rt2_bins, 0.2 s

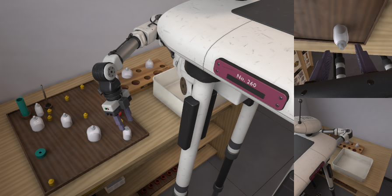R 396 201 852, -32 -13 -94, 38 -92 0, 46. Base. Camera -169 538 1528, 60 -47 -64, -61 -79 1

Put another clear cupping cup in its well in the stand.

0 127 129 111 128 128 128 148 128 128 128
